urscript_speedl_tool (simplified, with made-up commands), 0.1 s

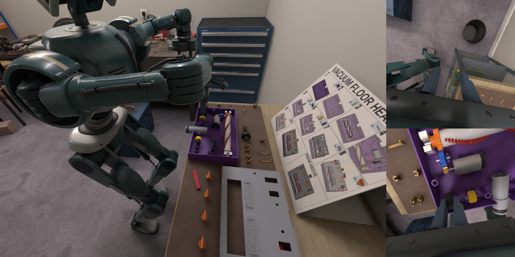R 28 448 628, 0 100 0, -16 0 -99, 13. L -50 342 889, 0 100 1, 99 0 -14, 40. Base. Camera 507, -3 66 75, 100 4 0

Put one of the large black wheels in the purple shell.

right: speedl(in_tool([0.000, 0.000, 0.000, 0.00, 0.00, 0.00]), a=5)
right: rq_move(192)
left: speedl(in_tool([0.000, 0.000, 0.000, 0.00, 0.00, 0.00]), a=5)
left: rq_move(163)
set_base([0.000, 0.000, 0.00])
